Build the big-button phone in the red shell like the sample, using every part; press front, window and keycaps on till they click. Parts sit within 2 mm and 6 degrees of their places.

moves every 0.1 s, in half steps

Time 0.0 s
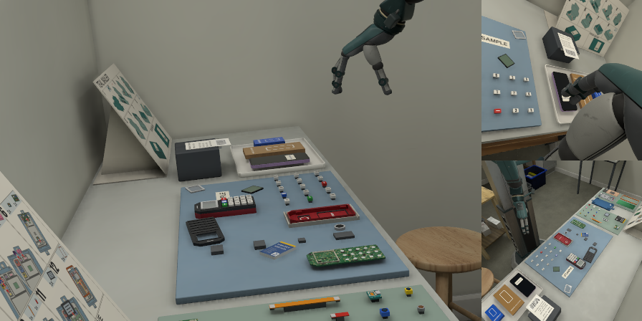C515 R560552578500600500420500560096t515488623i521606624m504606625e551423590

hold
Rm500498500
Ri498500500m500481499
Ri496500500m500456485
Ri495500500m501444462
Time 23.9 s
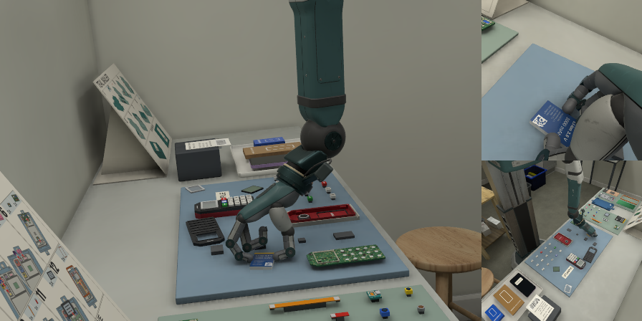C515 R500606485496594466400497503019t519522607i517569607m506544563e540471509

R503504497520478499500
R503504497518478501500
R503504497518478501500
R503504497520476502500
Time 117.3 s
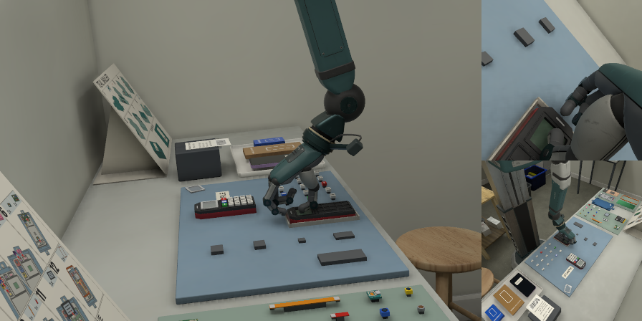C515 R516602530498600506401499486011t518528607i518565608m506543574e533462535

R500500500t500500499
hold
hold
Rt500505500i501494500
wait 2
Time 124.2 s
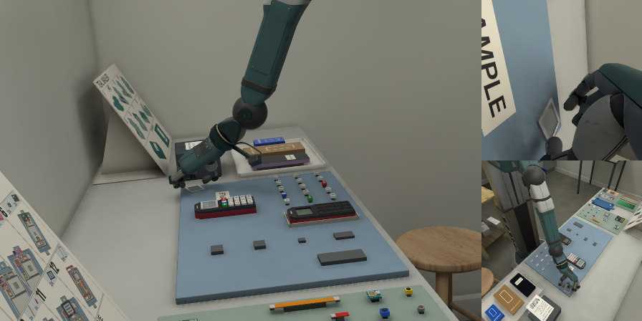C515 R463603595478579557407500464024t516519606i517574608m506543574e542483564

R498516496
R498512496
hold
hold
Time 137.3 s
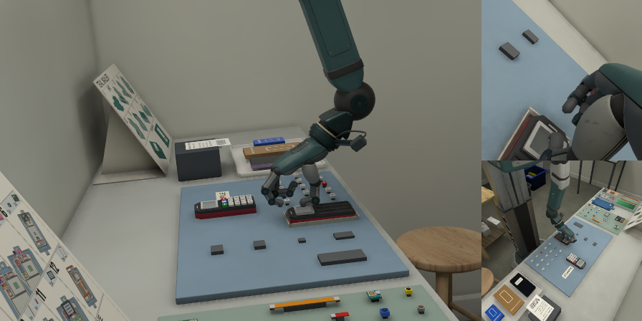C515 R516599530489599499401489494017t517524606i517569607m506543574e533463535

R500524500t501500500i500500501
R501524501
R500530500i500501500
R497528500
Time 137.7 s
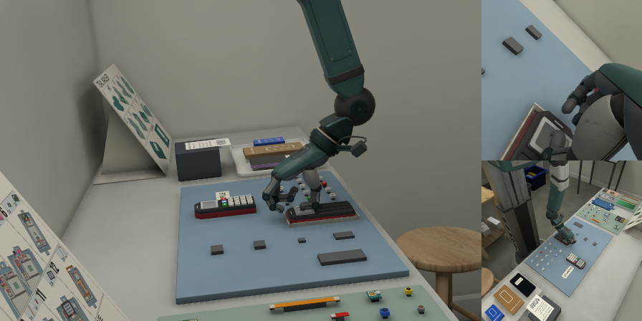C515 R516601530490599499401490494015t517526603i517569608m506543574e534465535

Rt500498503
Rt500497504
hold
R499524499t500498505
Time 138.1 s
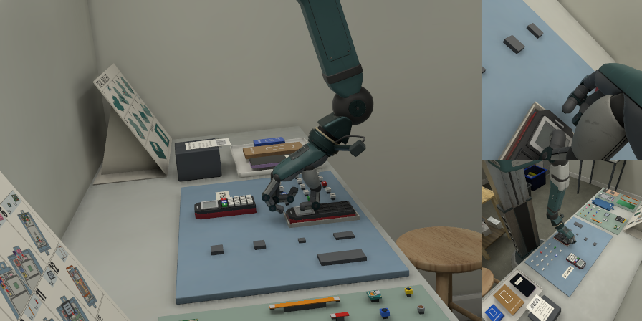C515 R516602530492600499401492494015t517526603i517570608m506543574e533465535

R499512499t500499503i500498499m500500499
R497496500t500502502i500495498m500500497
R499476504t500503501i501494498
R503460514499504504500t500504500i501495499m500500497
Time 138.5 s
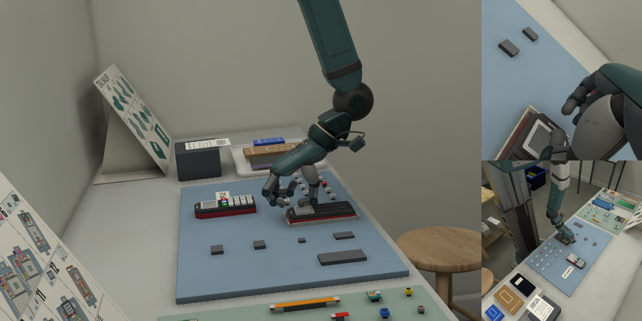C515 R516599530490600499401490494012t517528605i518566606m506543572e533463535

R513464542499512501500t500499501i500502501m500500503
R522482571500520500500i499503502m500500502
R526494594500526497500m500500503
R529500605500532497500
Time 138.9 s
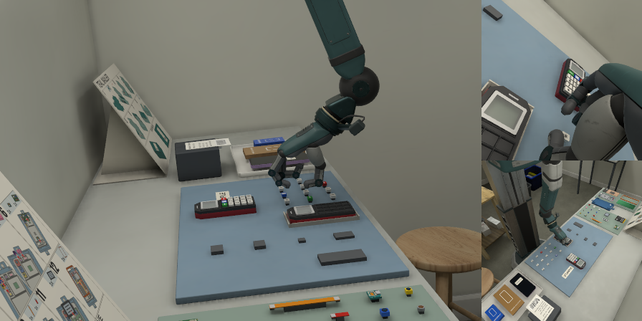C515 R521594547491600501401491511013t517527606i517567608m506543574e533459547

R531500609500534497500
R532500610500534497500
R531500609500534497500
R531500612500534497500
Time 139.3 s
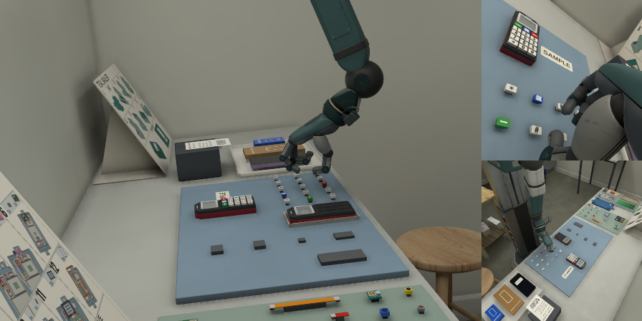C515 R527594567493600502406493534013t517527606i517567608m506543574e537459568

R531500612500534497500
R532502610500532497500
R530510603500530497500
R528518588498524496500
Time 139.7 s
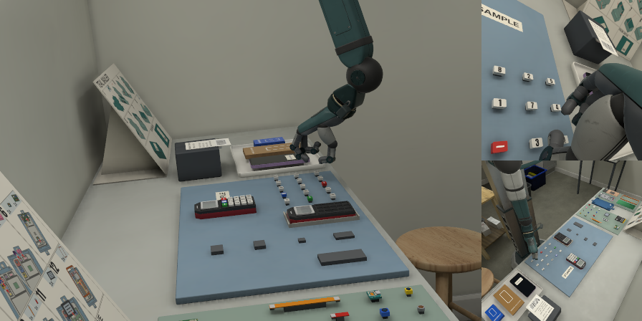C515 R534596592496600502418495558013t517527606i517567608m506543574e546458586

R518524557500516497500
R508526527
R505516510
R503506503
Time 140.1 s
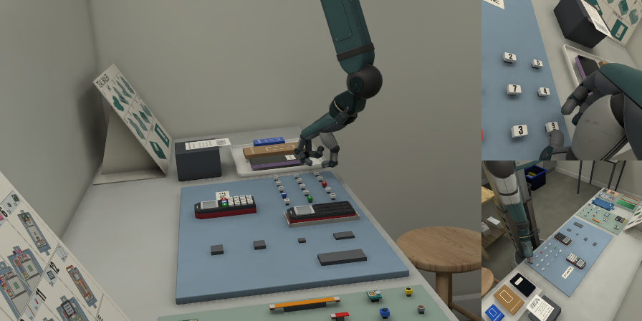C515 R536600598497600502421496561013t517527606i517567608m506543574e550462592

R501500501500500500500
hold
hold
hold
R500492500
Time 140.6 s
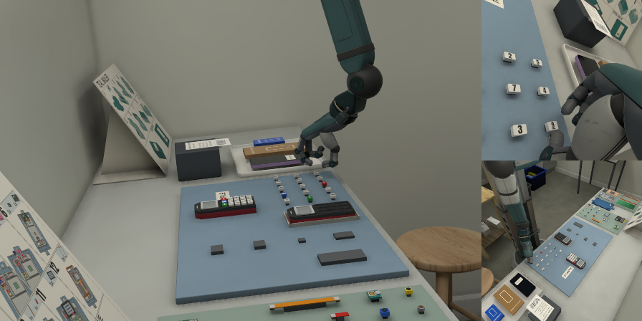C515 R536600598497600502421496561013t517527606i517567608m506543574e550462592

R500484500
R499488501503496500500
R499498501506490497500
R497500500511484494500
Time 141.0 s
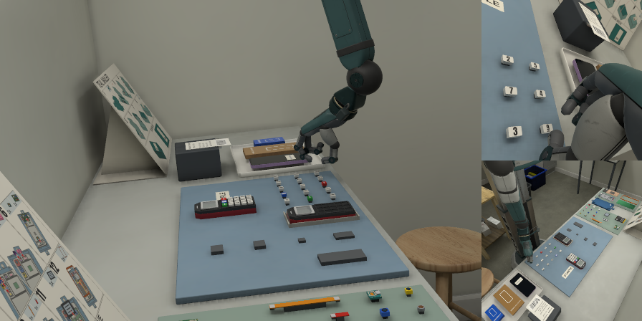C515 R536598598498600504419496559013t517527606i517567608m506543574e550460592

R496500502515476492500
R496500502518474489500
R496500502518474489500
R497500500515478492500
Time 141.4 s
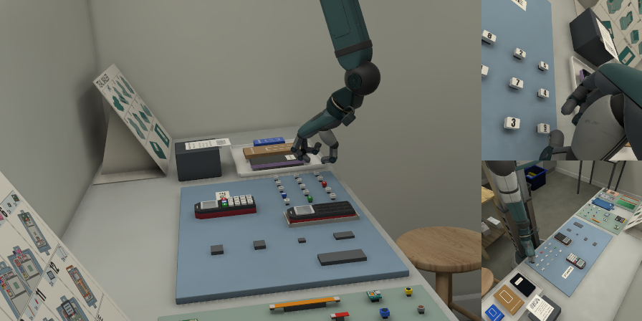C515 R536598599503599517409496542013t517527606i517567608m506543574e549460591

R497504500513484495500
R500514500508490497500
R500524500
R500528500
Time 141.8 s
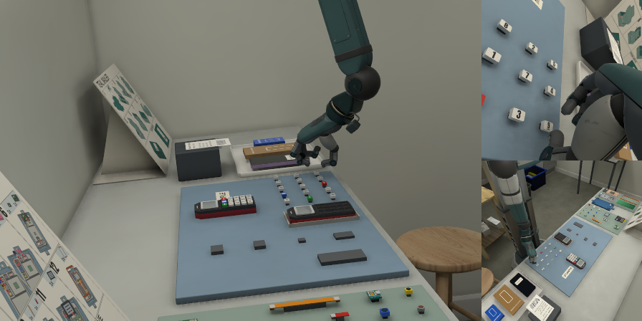C515 R536600599504597523406496534013t517527606i517567608m506543574e549463590

R500526500500500500500
hold
R500504500
hold
hold
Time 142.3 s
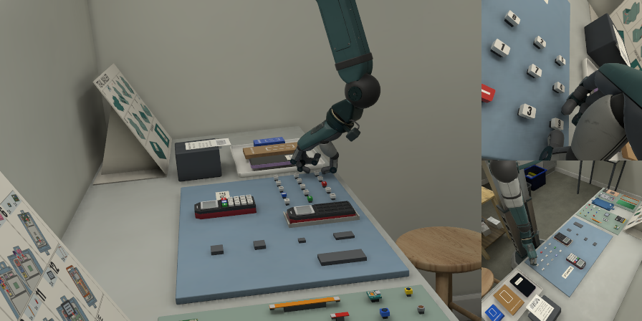C515 R535604599504597523406496534013t517527606i517567608m506543574e550466590

Rt501505500i501495500
hold
Rt500504500i500495500
Rt500502500i500495500
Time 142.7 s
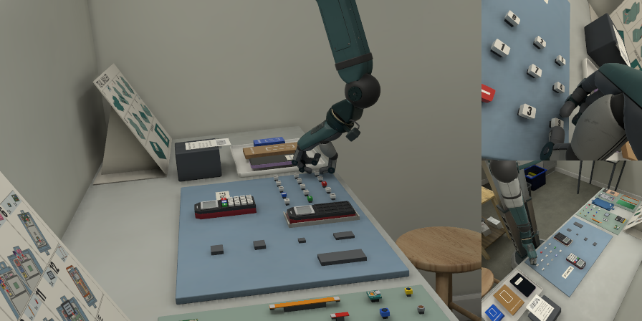C515 R535604599504597523406496534007t518531606i518563608m506543574e550466590

Ri501495500
Rt500502500i501495500
Rt500503500i501495500
Rt500503500i500495500
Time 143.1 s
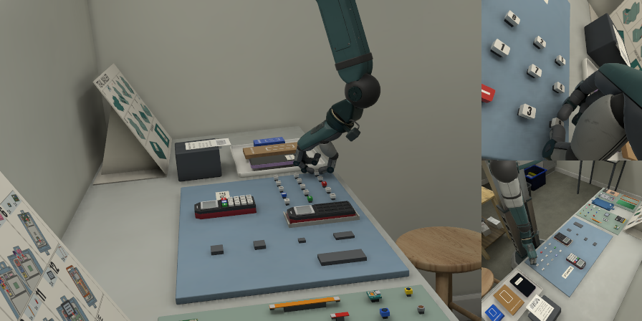C515 R535604599504597523406496534001t518534606i519556608m506543574e550466590

Rt500503500i500495500
Rt500499500i500499499
Rt500502498i501497497m500500499
Rt500504497i501495496m500500497
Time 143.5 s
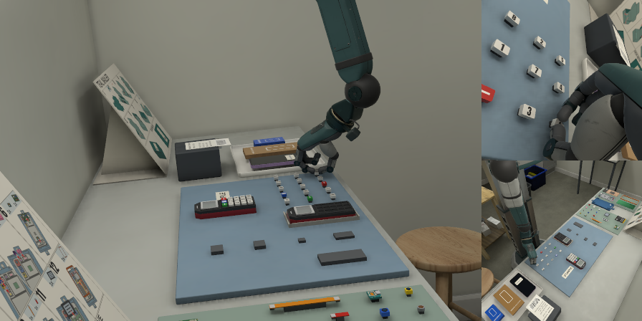C515 R535604599504597523406496534000t518534606i519555608m506543574e550466590

R500498500t501505497
R501488499t501505498i501494498m500500497
R500476494i501494497m500500497
R502462474497498500500m500500497
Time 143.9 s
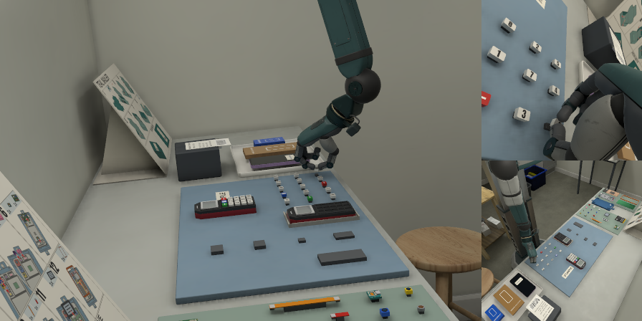C515 R535600598504597523406496533000t518534606i519555608m507543570e549464590

R503458452496494502500m500500497
R505470426493492502500
R504486409490488502500t500506497m500500497
R504496398490486502500
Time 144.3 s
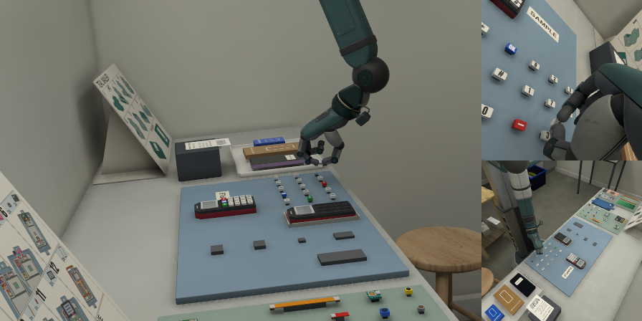C515 R536595581501598518404496526000t518534607i519555608m507543566e543458581

R505500394489484501500
R505500394489482501500m500501497
R506500392489482501500
R506502392487480499500
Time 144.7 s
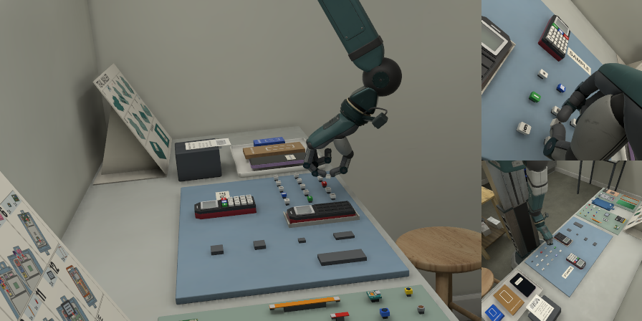C515 R538595558499600509401498513000t518534607i519555608m507544563e536460564

R505502394489478498500
R502504402490480499500
R504510415490482499500
R503518443493488499500
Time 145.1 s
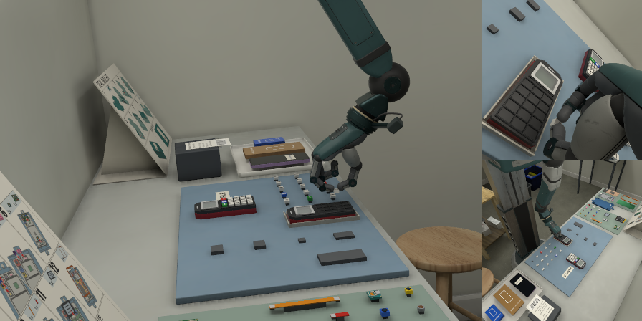C515 R538596538499600503400499499000t518534607i519555608m507544563e533462544

R500522473
R501514490499498499500
hold
R499500499
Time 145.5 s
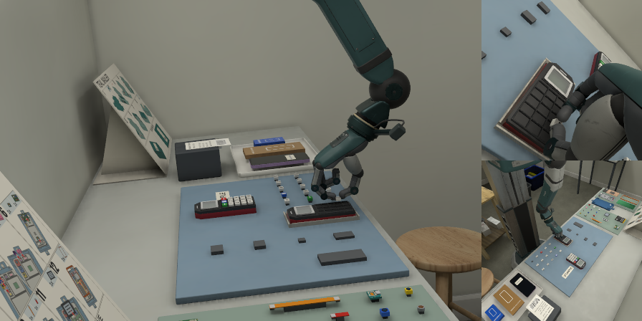C515 R538599536500600502400500498000t518534607i519555608m507544563e533465540

hold
hold
R500506497
R498512496
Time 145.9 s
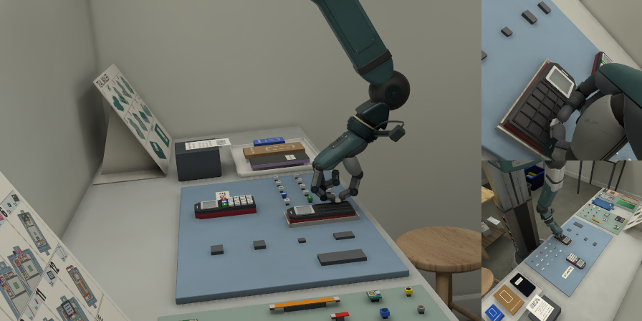C515 R538600536500600501400500498000t518534607i519555608m507544563e533465540

R500508497
hold
hold
Rt500504497i501496498
Rt500502499i500499499
